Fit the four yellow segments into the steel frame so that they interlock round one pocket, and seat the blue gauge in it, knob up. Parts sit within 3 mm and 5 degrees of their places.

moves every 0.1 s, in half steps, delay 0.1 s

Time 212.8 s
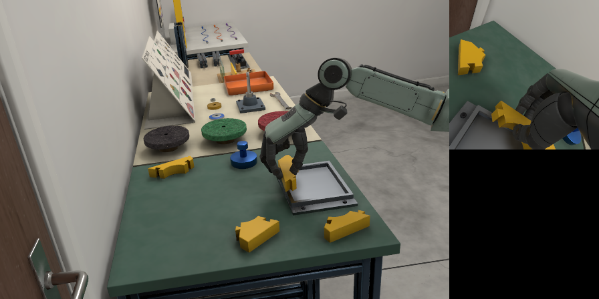C525 R524628479499600501400499497016t520538648i530573650m509574649r486552568e630589447

hold
R500500502
hold
hold
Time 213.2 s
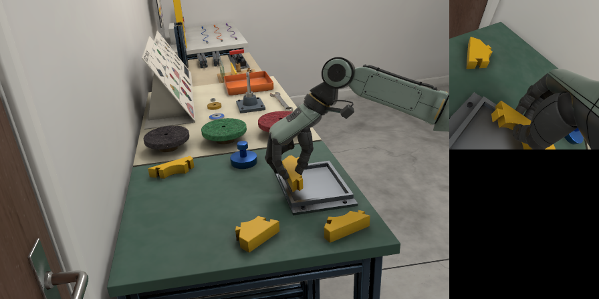C525 R526629479499600501400500493016t520538648i530573650m509574649r486552568e631589446

R500502500
R500504500
R500506500
R500510500
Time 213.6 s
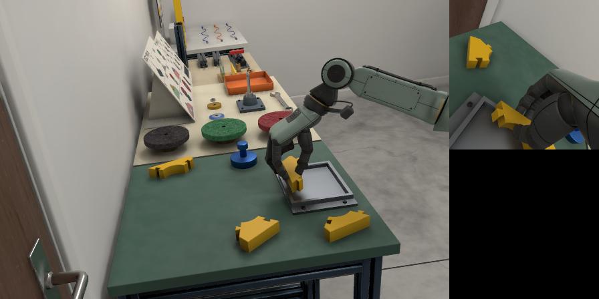C525 R526630479500600501400500493016t520538648i530573650m509574649r486552568e631589446

R500514500
R500514500500500502500
R500512500
R500510500
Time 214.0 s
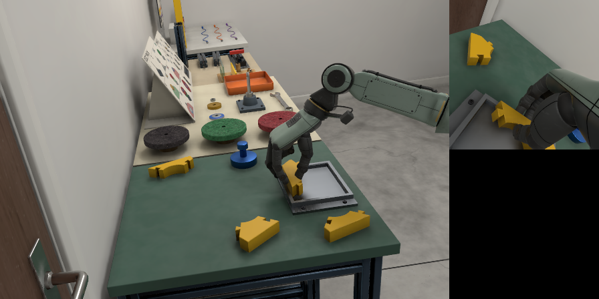C525 R526633479499600501400499493016t520538648i530573650m509574649r486552568e631589445

R500508500
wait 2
Rt503522492i499489496
R500502500t501511497i499495498m499495498
Rt500499500i499500500m500499500
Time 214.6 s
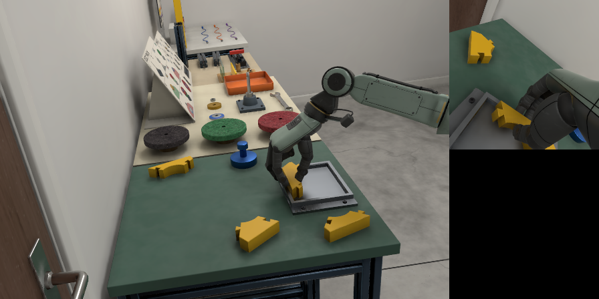C525 R526634479499600501400499493016t520538648i531573650m509574649r486552568e632589445

Ri500501500m500501500
R500500500i500501500
R498486500t500500499i500501500m500501500
R492470503500504500500t500499500i500502500m500502500
R474456514500514498500t500495500i500506500m500505500r500499501
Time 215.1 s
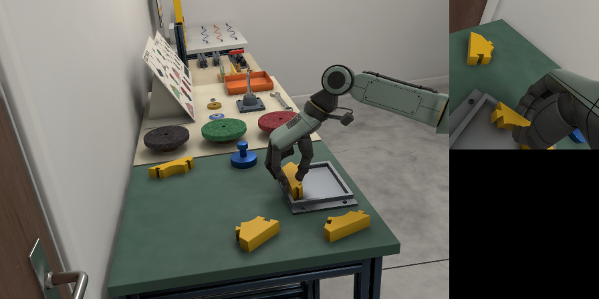C525 R526631480499600501400499494020t519536648i530575650m509576650r486552568e631589446

R451452526500526498500t500491501i500509500m500509500r500498505
R421448541500534498500t500489500i500511500m500511500r500499506
R401448552500540498500t500490500i500510500m500510500r501499506
R390452558500546498500r501499506
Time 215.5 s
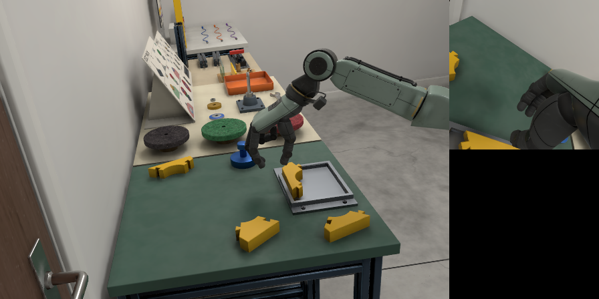C525 R513621486500600501401500515040t519527648i530585650m509586650r486550573e621589451

R388458560500548500500r500498505
R388460560500548502500r500499504
R392462560500550502500
R396466557502548502500
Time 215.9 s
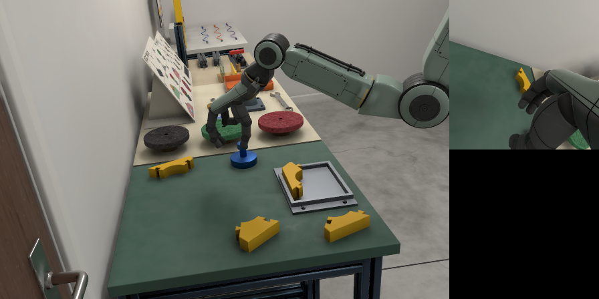C525 R488612499501600499413502549049t519522648i530590650m509590650r486549579e596583460

R401468554502544502500
R407468551502538502500
R416468546502534502500
R422470543502530502500
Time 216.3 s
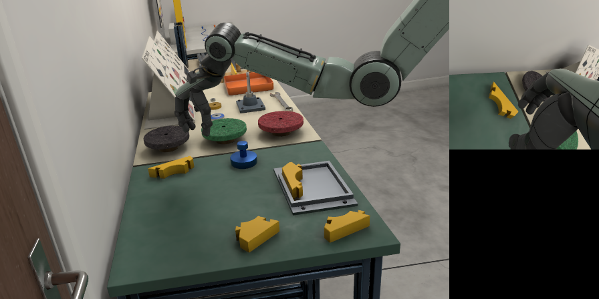C525 R464604511501600499436502577049t519522648i530590650m509590650r487549579e566567467

R429474539502526502500
R437478534502524502500
R446480531502520502500
R459484523502514502500
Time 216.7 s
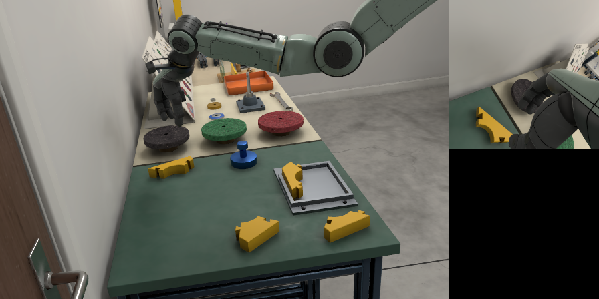C525 R451599518501600499450501586049t519522648i530590650m509590650r487549579e553554470

R472490515502510502500
R487496508
hold
hold
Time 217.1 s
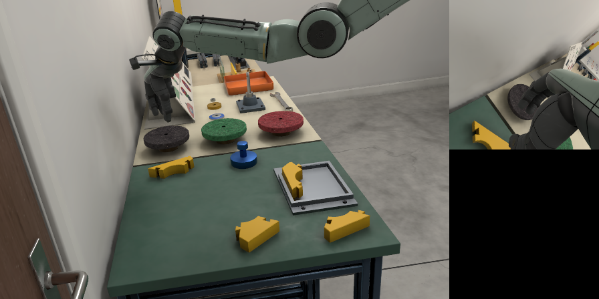C525 R445597521500600500455500589049t519522648i530590650m509590650r487549579e545543472

hold
hold
R500502500
R500510500e500510500
R500524500e500526500
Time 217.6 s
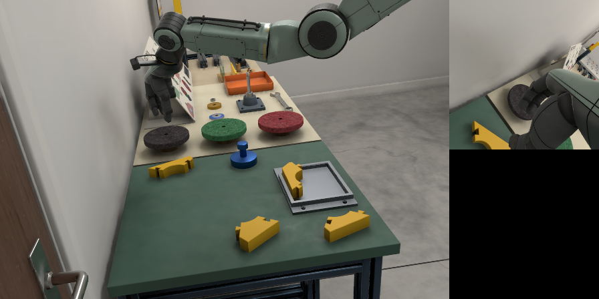C525 R445598521500600500455500589049t519522648i530590650m509590650r487549579e546544472

R500538500e500540500
R500548500e500544500
R500554500e502544500
R500550500e500542500
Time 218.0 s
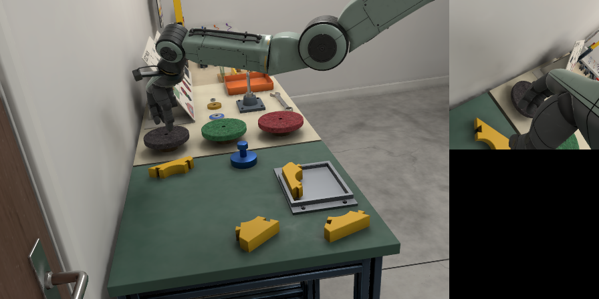C525 R445605521500600500455500589049t519522648i530590650m509590650r487549579e546551472

R502542500e500542500
R500536500e500540500
R500538500e500540500
R500540500e500540500
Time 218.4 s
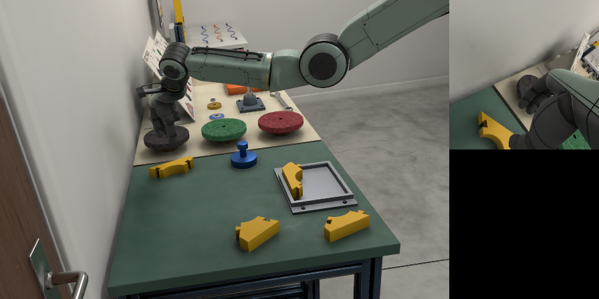C525 R445616521500600500455500589049t519522648i530590650m509590650r487549579e546561472

R500538500e500540500
R500536500e500540500
R500526500e500540500
R500512500
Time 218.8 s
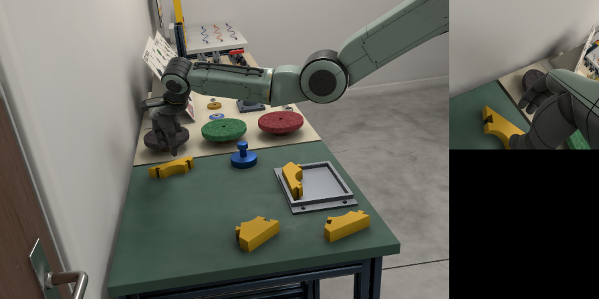C525 R445625521500600500455500589049t519522648i530590650m509590650r487549579e546572472

hold
hold
hold
hold
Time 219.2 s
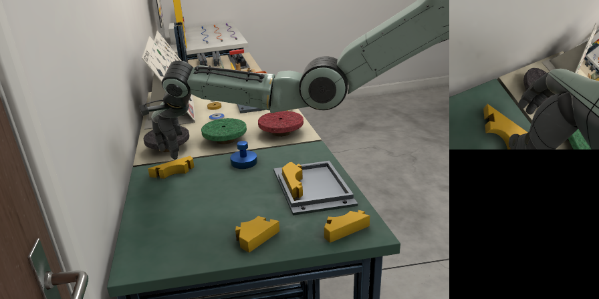C525 R445626521500600500455500589049t519522648i530590650m509590650r487549579e546572472

R495514497500502500500t500503500i500497500m499497500
R493524493t500505500i500495500m499495500
R493526493500502500500i500495500m500495500
R493526495500502500500t500504500i500496500
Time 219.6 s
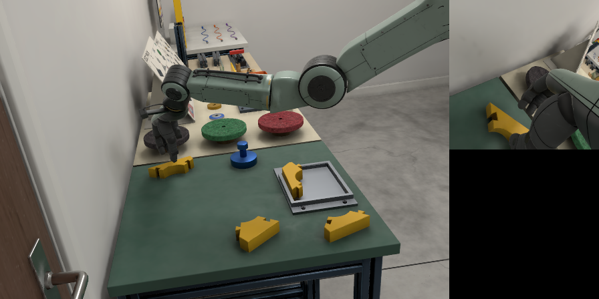C525 R444629520500600500456500590042t519525648i530587650m508586650r487549579e544571471

R497528496
R500528498t501509499i500495499m500496499r500500498
R500522500t500501500i501500500m500499500r500500501
R500516500t500503500i500498500m500498500r500499500
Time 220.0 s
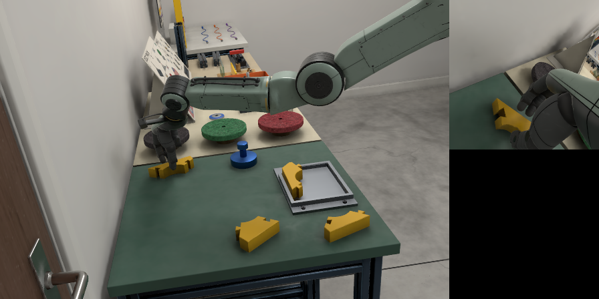C525 R444635519500600500457500590032t520531648i530582650m508583649r487549578e543569471

Rt499496501i500502501m500501501r500500501
Ri500501500
Rm500501500
Rt500499500
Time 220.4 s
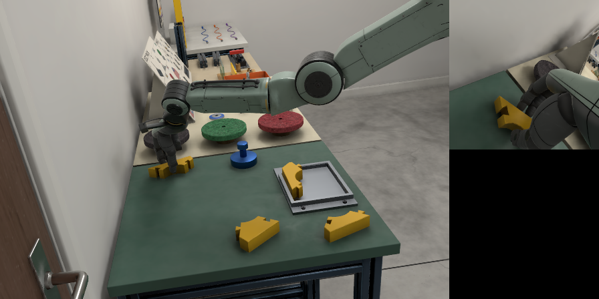C525 R444637519500600500457500590035t519529649i531583650m508583650r487549579e543569471

Rt500503500i500498500m500498500
Rt500506500i500495500m500495500
hold
Rt500505500i500495500m500495500
Rt500505500i500495500m500495500
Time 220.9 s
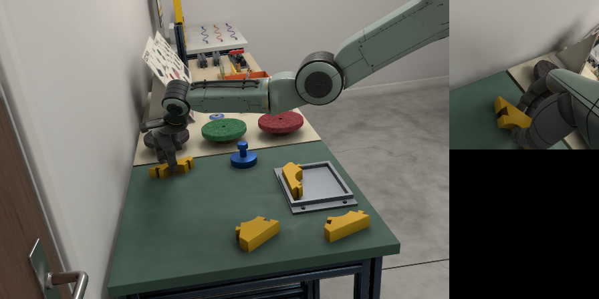C525 R444637519500600500457500590026t520534649i531579650m508579650r487549579e543569471

Rt500500499i500499500m500499500
Rt501509497i499496499m500496498r500500499
Rt502519494i499492497m499492496r500500496
Rt502526492i498489496m499489495
Rr500500496
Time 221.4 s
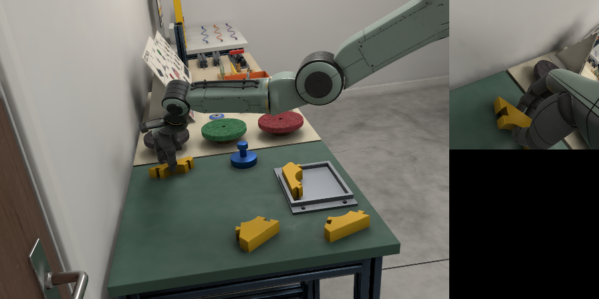C525 R444637519500600500457500590023t520535648i531577650m508577650r487549578e543569471

Ri498489497m499489496r500500497
Ri499488497r500500497
Rr500501497
hold
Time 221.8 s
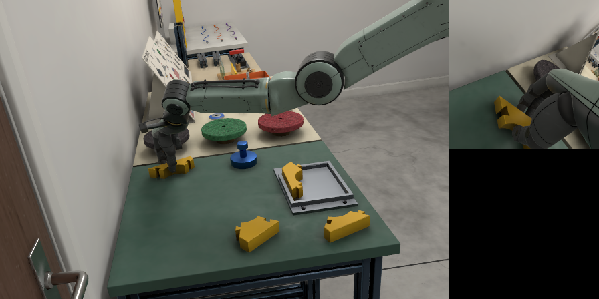C525 R444637519500600500457500590022t519536648i530577650m508577650r487549573e543569471

R500494500r500501497
R500484500e500486500
R500472500r500501497e500470500
R500462500e500460500
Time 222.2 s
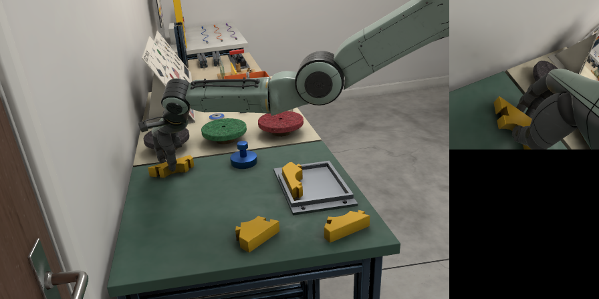C525 R444635519500600500457500590022t519536648i531577650m508577650r487550570e543568471

R502454500e502462500
R502446500i498488496r500501499e502462500
R500452500e500460500
R500458500e500460500
